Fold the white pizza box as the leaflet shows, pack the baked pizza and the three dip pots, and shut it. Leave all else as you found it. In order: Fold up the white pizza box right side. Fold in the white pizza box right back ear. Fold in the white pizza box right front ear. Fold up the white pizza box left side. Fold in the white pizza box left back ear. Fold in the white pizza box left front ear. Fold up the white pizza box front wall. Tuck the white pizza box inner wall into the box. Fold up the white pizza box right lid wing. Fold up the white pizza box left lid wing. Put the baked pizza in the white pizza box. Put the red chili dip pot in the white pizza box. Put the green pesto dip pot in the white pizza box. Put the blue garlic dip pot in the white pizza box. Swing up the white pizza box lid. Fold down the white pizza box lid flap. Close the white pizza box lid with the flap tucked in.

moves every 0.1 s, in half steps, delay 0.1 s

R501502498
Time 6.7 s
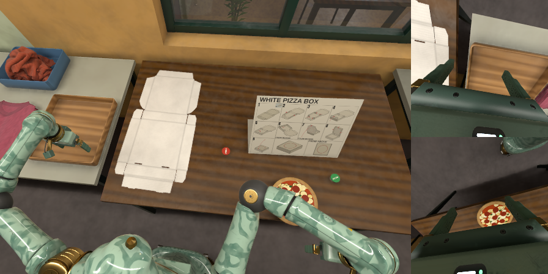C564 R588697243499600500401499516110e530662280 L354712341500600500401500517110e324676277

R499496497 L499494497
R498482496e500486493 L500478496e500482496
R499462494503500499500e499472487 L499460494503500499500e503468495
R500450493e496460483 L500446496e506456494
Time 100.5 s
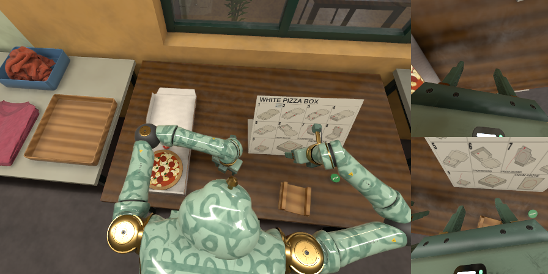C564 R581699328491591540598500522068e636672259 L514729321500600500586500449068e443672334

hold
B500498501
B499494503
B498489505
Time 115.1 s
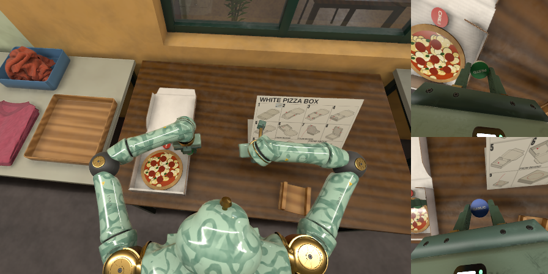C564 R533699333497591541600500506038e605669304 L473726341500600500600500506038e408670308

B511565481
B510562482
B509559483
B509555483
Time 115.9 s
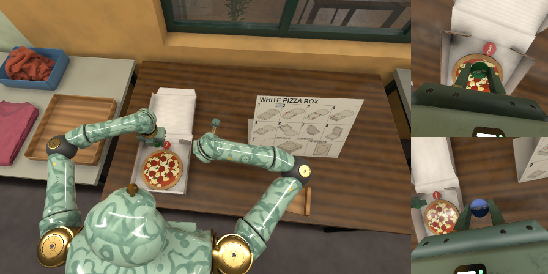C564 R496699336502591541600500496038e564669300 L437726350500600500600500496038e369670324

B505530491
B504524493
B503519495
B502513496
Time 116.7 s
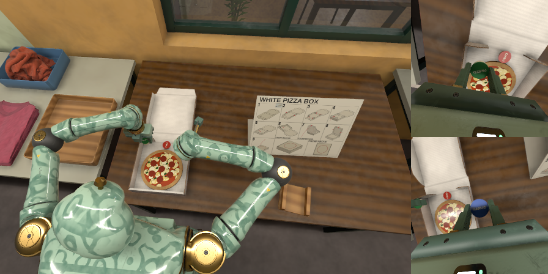C564 R483699338503591541600500493038e550669299 L425726354500600500600500492038e356670330

hold
R479530515 L499506502
R456560531e464522534 L501510503
R444574540e455520540 L501514506
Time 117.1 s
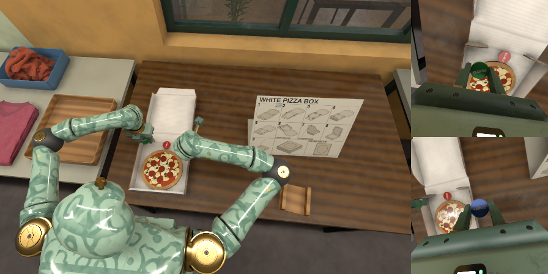C564 R482701339503591541600500493038e549670301 L425726354500600500600500492038e356670330

R445572541500502500500e455512537 L501514506
R446572539e453508536 L501514503
R446572539e450512534 L501512503502502501500
R445572538e448516533 L500514504
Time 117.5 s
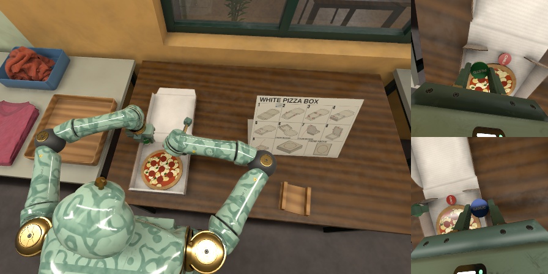C564 R471716347504592540600500492038e539673309 L425729355500600500600500492038e357672330

R449572536e448516529 L501516503
R469564523e465514518 L502530501
R487556509e484510506 L500542500
R498552499 L501550498
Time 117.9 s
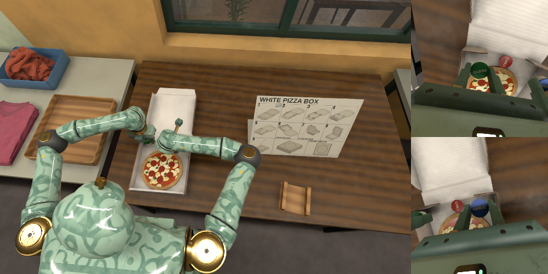C564 R461731354504592540600500492038e530676314 L425732356500600500600500492038e357675331

R501548498 L500548500
R501530498 L498532499
R501512498
hold
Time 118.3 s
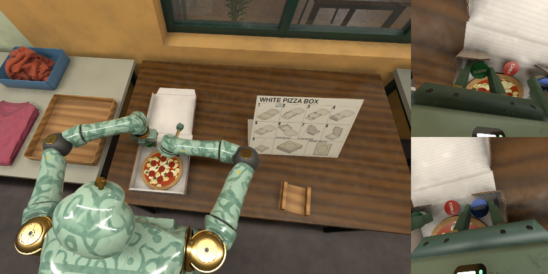C564 R461740354503591540600500492038e529680314 L425741356500600500600500492038e358681330

hold
hold
hold
R500514500 L501514498
R501526498e496504502 L499526497
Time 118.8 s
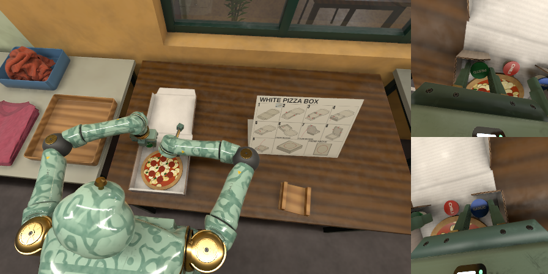C564 R461740354503591540600500492038e529680314 L425741356500600500600500492038e358681330

R501532498e495500504 L499530497
R500524500500502500509e495496504 L499524497500500500509
L501514498
R499504497
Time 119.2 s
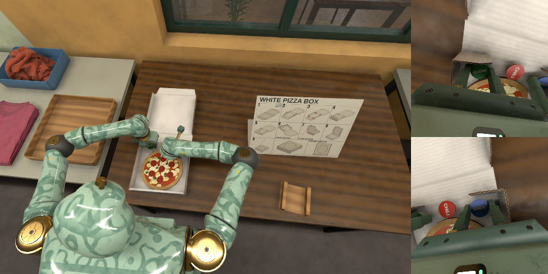C564 R461745354503592540600500491047e528681315 L425746356500600500600500492038e358684330

hold
hold
hold
hold
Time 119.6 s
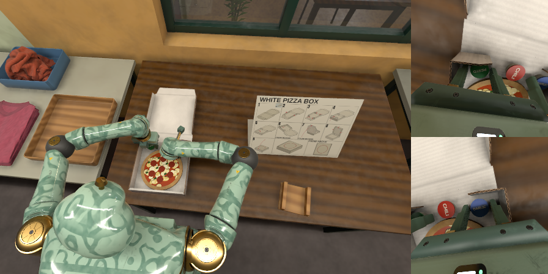C564 R461745354504592540600500491047e528681315 L425747356500600500600500492047e358684330

hold
R500456500 L500464500
R501416506500500500496 L498430499500500500497
R511418528496500500500 L494420487
R520452553490500501497 L486440470498500499497
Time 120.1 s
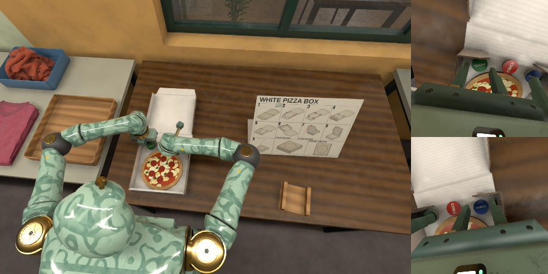C564 R461734355503592540600500491043e529676315 L425737356500600501600500491044e357680330

R531480582485500502500 L473468449499500497500
R537494597482500503497 L463490431498500496497
R538500600482500503500 L457500418498500496500
R538502600482500503497 L457500418499500497497
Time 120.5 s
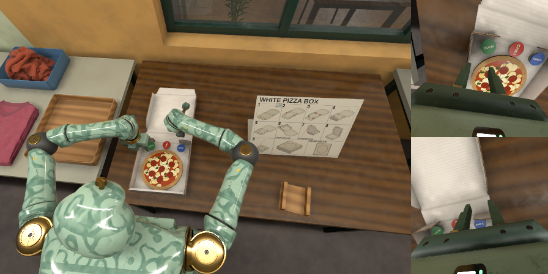C564 R468730373503596529600500491038e527672316 L419731344502600500600498492039e349674328

R537506597485500502500 L461504420499500497500
R533512590486500500497 L464508427497500498497
R522532562490500501500 L476524449
R512552534497500501497 L488542474498500499497
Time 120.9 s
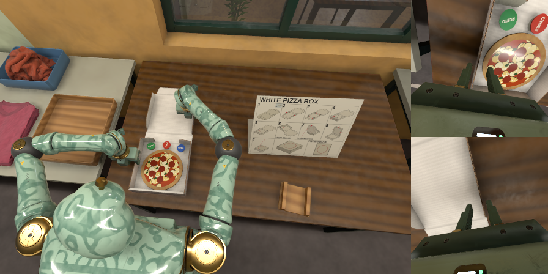C564 R474732392501599516600500491032e514673320 L411732329504600500600496491033e338674323

R507568519 L498556489
R502568511501500498497 L500558496500500500497
R498546506 L499540497
R499518502503500499497 L498516499500500500497
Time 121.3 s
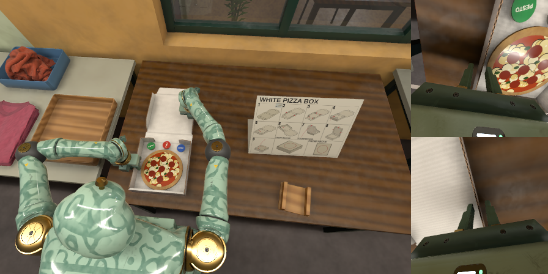C564 R475745396501599515600500491026e505680322 L411742327504600500600496492027e336680322

hold
R501502498500500500497 L501500498500500500497
hold
R500502500500500500497 L500502500500500500497
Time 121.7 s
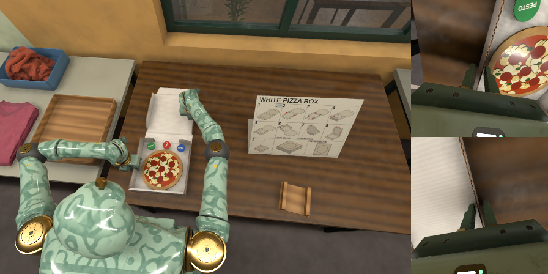C564 R475746396501599515600500491020e504682322 L411743327504600500600495492021e336682322

hold
R501500498500500500497 L501502498500500500497
hold
R498500499500500500497 L498502499500500500497
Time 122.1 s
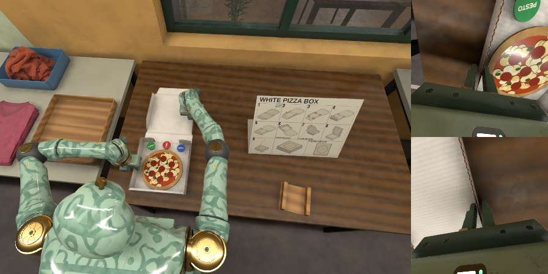C564 R476746396501599515600500491014e504682322 L411743327504600499600495492015e336682322

hold
R500500500500500500497 L501500498500500500497
R500502500
R500502500501500498497 L500502500500500500497
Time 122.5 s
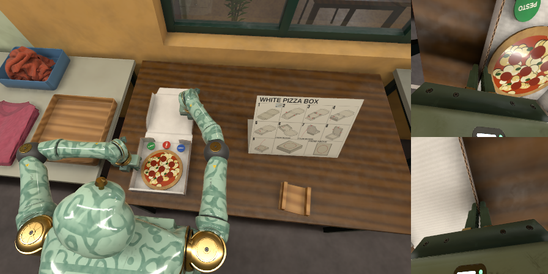C564 R475746396501599515600500491005e504682322 L411743327504600499600495492008e336682322

hold
L498502499
hold
L499502497500500500497
R501502498502500501507
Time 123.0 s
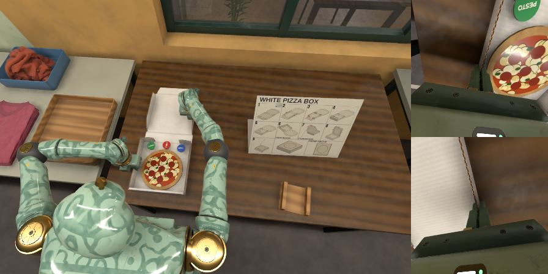C564 R475746396502599515600500491002e503682322 L411743327504600499600496492003e337681322

hold
L499502497501500498507
hold
hold
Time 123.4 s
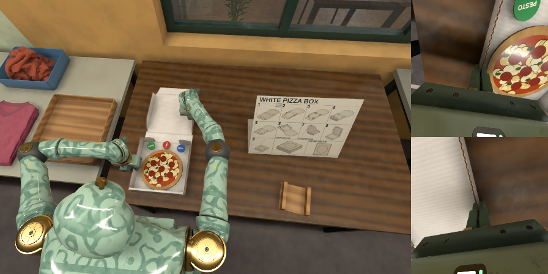C564 R475746396501599515600501491002e504682322 L411743327503600500600497491003e337681322

hold
hold
R501488498506500499500 L500504500
R500474496509500496500
R498458492514500497500 L501506503
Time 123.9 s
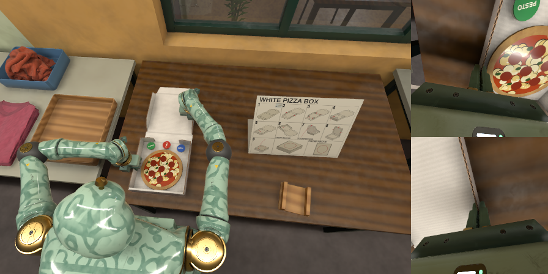C564 R475744396502598518600500491002e506681321 L411743327504600500599496491003e337681322

R497450486515500498500
R496444481518500497500 L500506507500498500500
R496442476521502497500 L501506513
R496444473521502497500 L501504517
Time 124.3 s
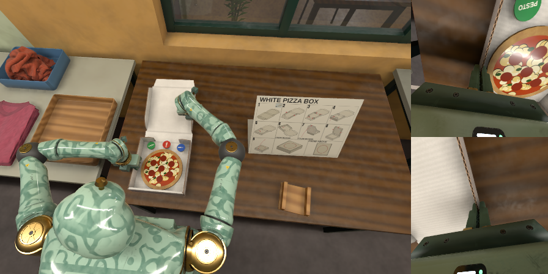C564 R475733393504595532600498491003e517675319 L411743328504600499599496491003e336682322

R495448471520502499500 L503504518
R493452470520502499500 L504504524
R493458467522502500500 L504504527
R493464467522502500500 L504504531
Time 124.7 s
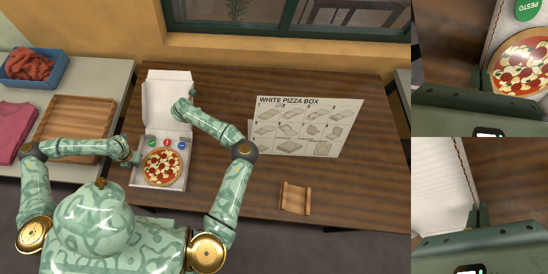C564 R475722388507588547599498490003e527669316 L411743332504600499599496491003e337682322

R493472467520502499500 L506504532
R492478469520502499500 L505504537
R492484469522502500500 L506504539
R492494471522502500500e513488491 L505504544
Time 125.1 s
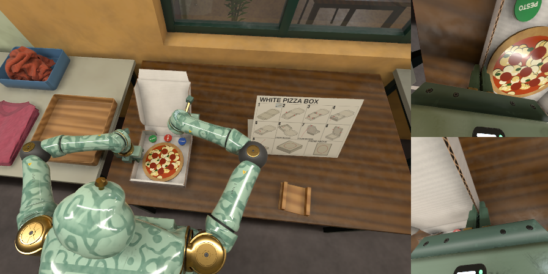C564 R474716381508578562599499488003e532666313 L412743338503600499600497491003e339682323

R493500474522502500500e503482495 L507504545
R492506479520502499500e499478497 L508504548
R492512483517500499500e493472500 L509502546
R495514490510500499500e492478502 L507502530
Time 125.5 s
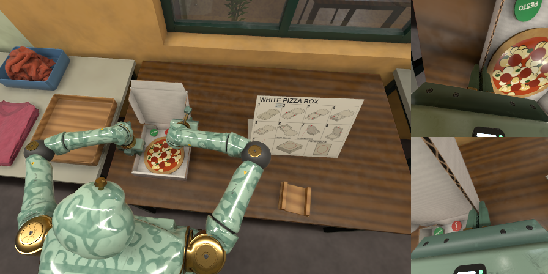C564 R473715376510566574599500486003e534662311 L412743347503600499600497491003e342682325

Re494490501
hold
L503500502
L503500502501498498523
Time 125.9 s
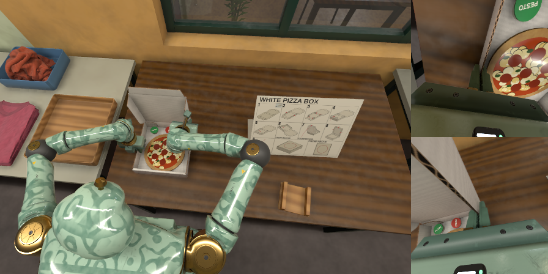C564 R473716376510564576599501486003e533659311 L413743349503600499600497491003e343682325

hold
hold
L500502500499500497500
L498494499499500497509
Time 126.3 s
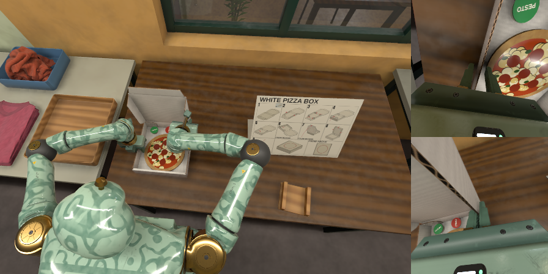C564 R473716376510564576599501486002e533659311 L413743350504600500600496491026e343682325

L500458500500498500500
L501418498501492498504
L502398494498472492500
R499508497 L499396490493450486500
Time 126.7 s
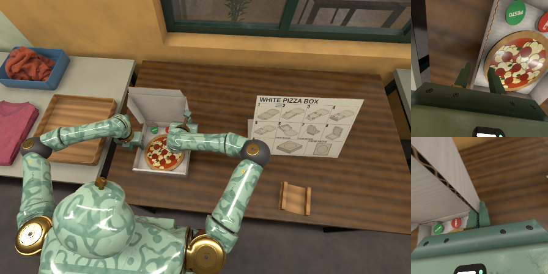C564 R473716376510564576599501486002e533659311 L413732349506600500600494496039e342677325

L499396487489436484500
L501398487486430481505
L507400493484430480500
L511402502482434479500
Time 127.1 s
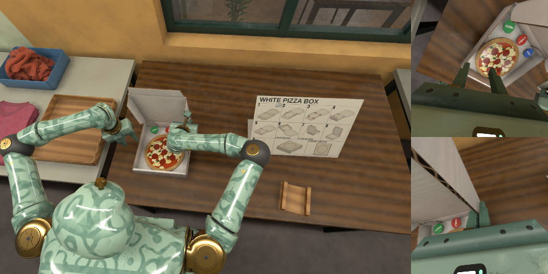C564 R473716375510564576599501486002e533659311 L413710347519598498589484542044e336664322

L517404514482440479500
L524408525480446480500
L533410533480452480500
R499508497 L536412540480454480500e528458504
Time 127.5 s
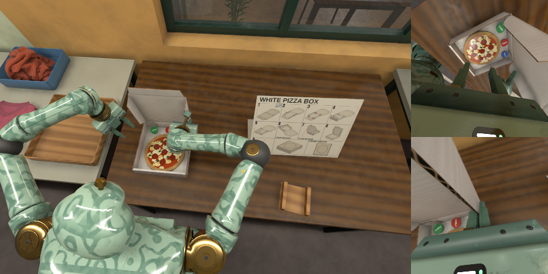C564 R473716375510564576599501486002e533659311 L417690351534594496561481577044e335654319

L538414541478456479500e534458503
L539414544477458480500
L542420546477462480500
L550428548481466481500e556500524
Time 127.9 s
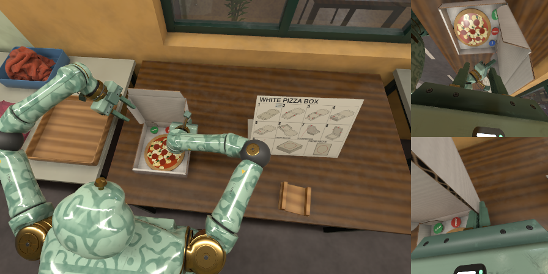C564 R473716375510564576599501486002e533659311 L425671360549587494532488594044e342645320

L560448555489474484500e571518534
Re497498501 L568466560494482487503e588526537
R500508500 L577480566499488490500e605522529
L576486563501490491500e610512518
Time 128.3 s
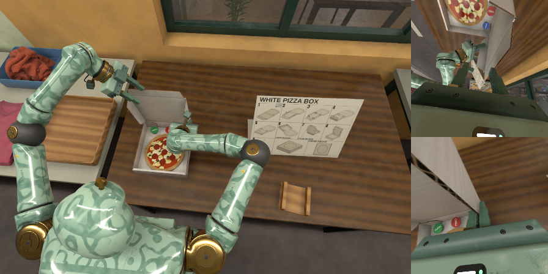C564 R473716375510564576599501486003e533659311 L438660372559581496514494599047e357647326

L549496538502494494500e572510510
L519504515
hold
hold
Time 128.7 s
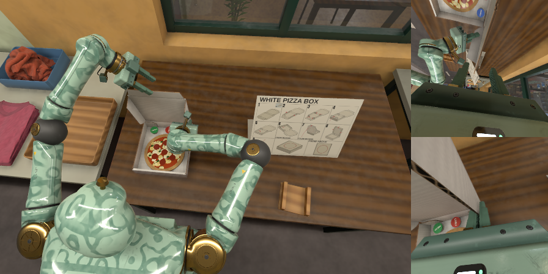C564 R473716375510564576599501486003e533660312 L447659379561579498511494599047e373649329

hold
L500502500
L500504500500500500497
L501520498
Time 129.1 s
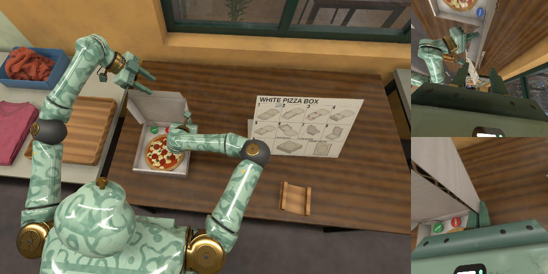C564 R473716375510564576599501486002e533660312 L447659379562579499511493599047e372649329

L499542497503500499494
L498558499
L499560502
R500506500 L501544503
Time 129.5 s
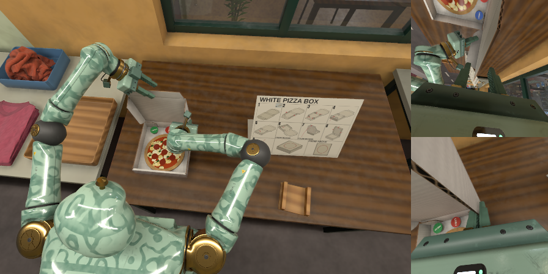C564 R473716375510564576599501486002e533660312 L447667378562579500510492599040e368654330

L500522500
hold
L498502499500500500480
hold
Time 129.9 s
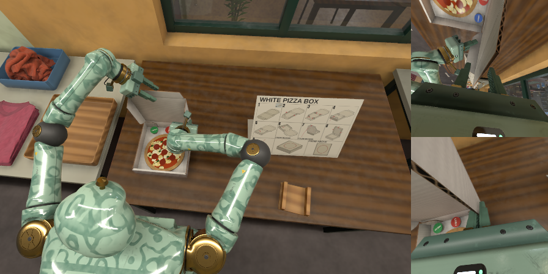C564 R473716375510564576599501486002e533660312 L447671379562579500511492599040e367657331

hold
hold
L501502498500500500480
hold
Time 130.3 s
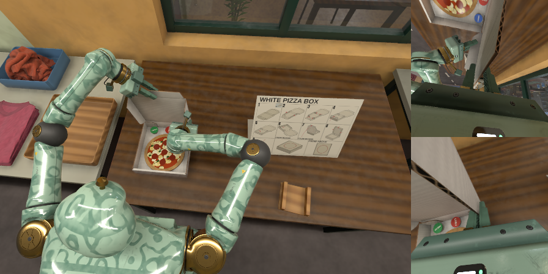C564 R473716375510564576599501486003e533660312 L447671379562579500511492599005e367657331

hold
hold
L499502497525500497500
L499504494551500495500
L498506492571500493500
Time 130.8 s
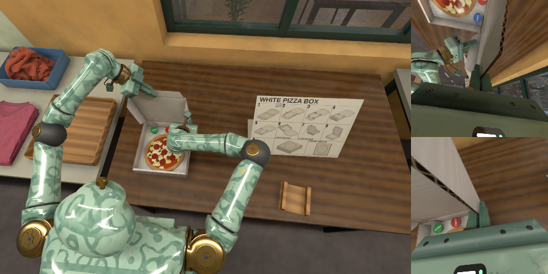C564 R473716375510564576599501486003e533659312 L447671379562578505510486598002e364658331

L498508492581502492500
L497512493592502490500
L499514494596502490500
L500514493596502490500
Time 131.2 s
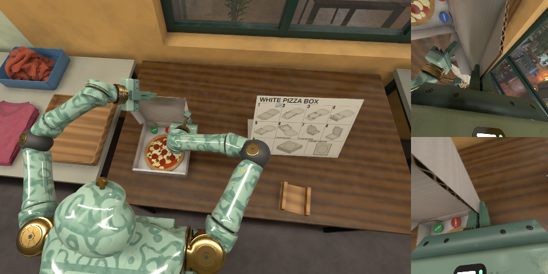C564 R473716375510564576599501486003e533660312 L446672377567559545508434575002e347668328

L500516496594500491500
L501514498589500491500
R501504498500500500500 L501514498586500491500
L502512501576500492500
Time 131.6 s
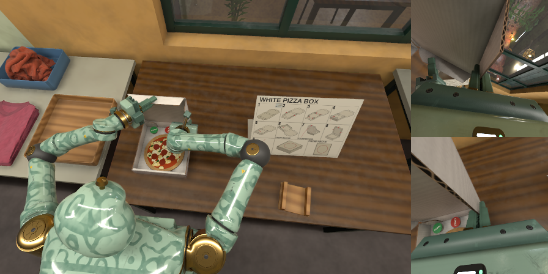C564 R473717375510564576599501486003e533660312 L446674376570512570501401516002e340690323

L502510501564498493500
L502508501540498497500
L500504500517498499500
hold
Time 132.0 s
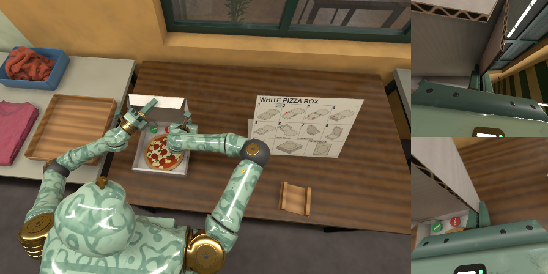C564 R473717375510564576599501486003e533660312 L446676375570477567496404471002e342710316

hold
hold
hold
L502502501503498499516
hold
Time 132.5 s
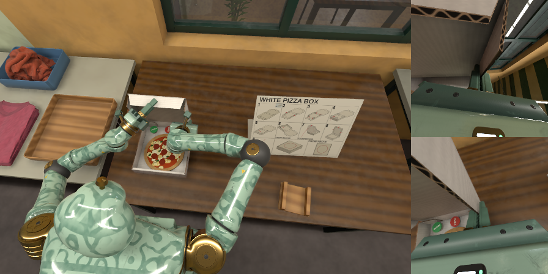C564 R473717375510564576599501486002e533660312 L446676376570476567497405470002e342711315

hold
L501504498
L501502498487500501523
L502502497459500505500
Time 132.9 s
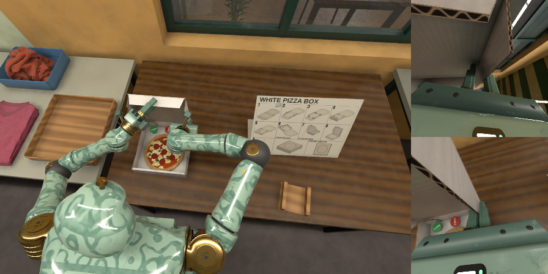C564 R473717375510564576599501486002e533660312 L446676376569476568497405470033e343711315

L502502497432500506538e485394538
L503514495415500510500
L500520493407500512500
L499522494403500514500
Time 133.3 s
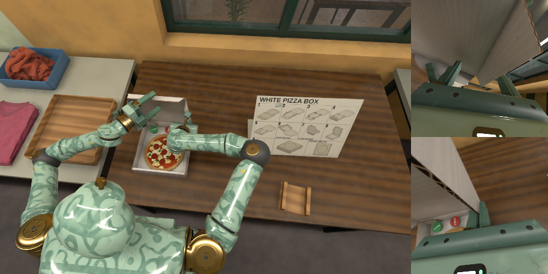C564 R473717375510564576599501486002e533660311 L447677375570514570501402518080e341694322

L499514494401500513500
L499510490400500512500
L500510486397502513500
R500502500500500500517 L500512478400502512504
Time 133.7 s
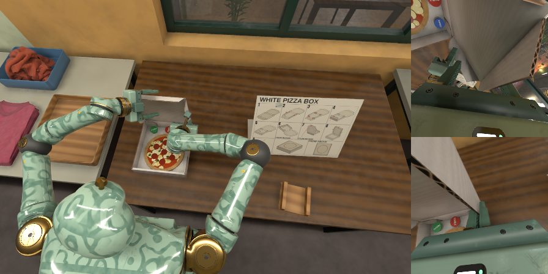C564 R473717375510564576599501486002e533660311 L446680375566562543508437578080e345672327

L501514469411502509500
R499500497500500500522 L501516469435502506500
R499496490 L500510481467500503500
R497490472e502478494 L500508493490500501500
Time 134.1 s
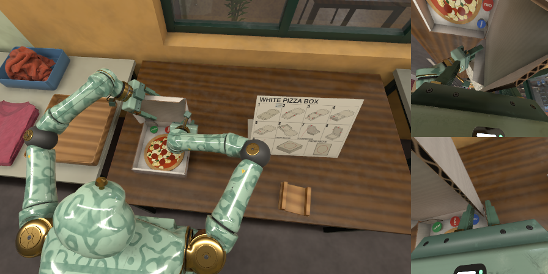C564 R473717375510565576599501486026e533660311 L446682370562578503511488599084e355663330

R493478441e502462489
R512474429498494511500e543464463
R556480446488482533500e617486406
R578488481480476546497e636510380 L503502492
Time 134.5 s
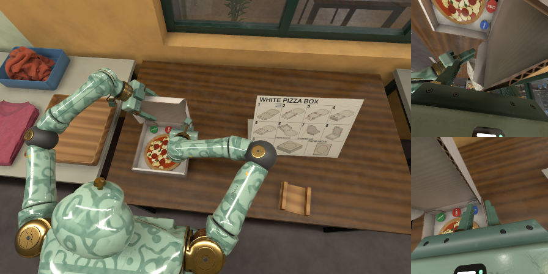C564 R474712364504566575599505490026e536654308 L446682370562578502511489599084e356663330

R562494525476480537500 L503498481
R533498559476488523497 L497498465
R519502574473492516500 L492504450
R520506572474494514500 L495514433
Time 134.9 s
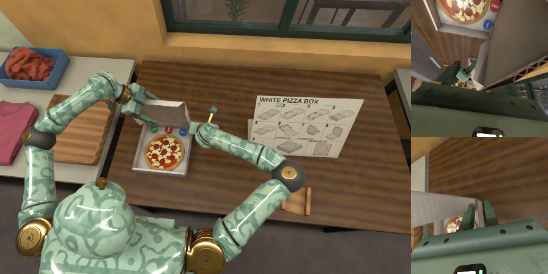C564 R486711371479576561596527499022e554656293 L446682365562578502511489599084e354663329

R516508567475494513500 L501524420
R502514560475494510497 L501532417e467502488
R482524550475494505500 L498538421
R466534542477496499497 L497540427
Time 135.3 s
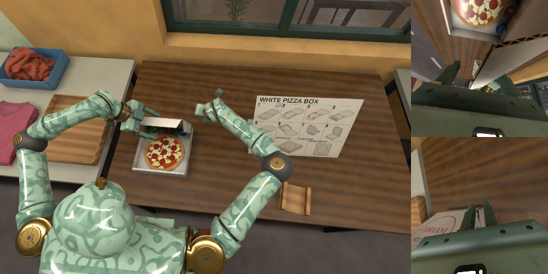C564 R487713385471584545594534497019e548658300 L446687349562578502511489599084e346664327

R453540536475498494500 L499542435
R457534527480498494500 L500536452
R475520513 L500520474
R496504502498500499500
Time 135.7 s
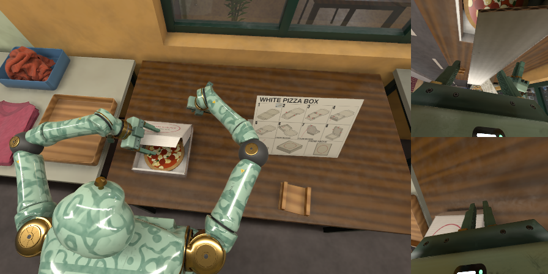C564 R479720392472591530595531494016e532661312 L446695337562578502511489599084e342667325

hold
R501500498501500498497
R482510498498502496510 L499508494498500499506
R447528497490502489500 L496522483497502501500
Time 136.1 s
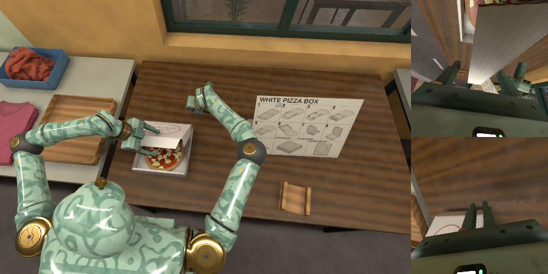C564 R479721392473591530595530494013e531661313 L446695337562578502511489599085e342667325

R419544496483502482515 L493538474497502501511
R411554495481502481500 L494550468494502501500
R416558494486502481510 L499556464494500501509
R424566492489500484500 L504558464494500501500
